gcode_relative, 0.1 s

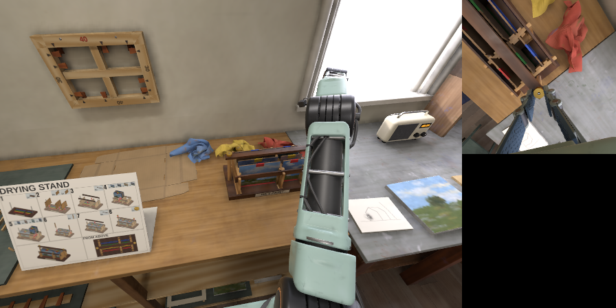R 625 -328 205, 0 0 -100, 91 -41 0, 22. Base. Camera 3 122 747, 74 -11 -67, -15 -99 0

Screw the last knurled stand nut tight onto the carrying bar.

G91 G1 X0.0 Y0.0 Z0.0 A0.0 B0.0 C-11.9 S12.7
